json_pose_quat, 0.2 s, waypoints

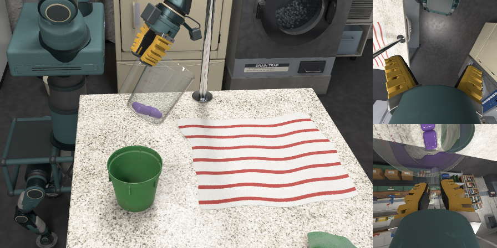R 290 -592 336, -56 -26 -79, 41 -91 1, 18. L 393 -18 460, 0 0 -100, 0 100 0, 87. Camera 239 -1486 848, 14 77 -62, 99 -13 6
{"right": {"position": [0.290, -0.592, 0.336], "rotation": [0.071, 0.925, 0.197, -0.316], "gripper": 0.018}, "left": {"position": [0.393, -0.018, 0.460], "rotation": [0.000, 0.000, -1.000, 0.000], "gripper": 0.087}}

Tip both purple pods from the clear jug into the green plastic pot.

{"right": {"position": [0.305, -0.557, 0.313], "rotation": [0.053, 0.935, 0.154, -0.316], "gripper": 0.008}}
